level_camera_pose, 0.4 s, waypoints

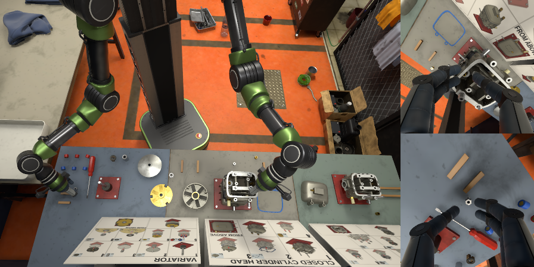R -519 1030 189, 0 100 0, -74 0 67, 25, tips 0 -22 145, 12 20 147, -12 20 147. L 249 827 162, 0 100 -1, -80 0 -60, 19, tips 0 17 144, 12 -19 147, -12 -19 146. Base. Camera 1080, 4 91 41, 100 -4 0
R370757297500600500426500567025t500500500i500500500m500500500 L562707291500600499420500440019t500500500i500500500m500500500 B500500500

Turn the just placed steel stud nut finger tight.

R370758297500600500426500567026t500500501 L559707290500600500420500440028t500509503
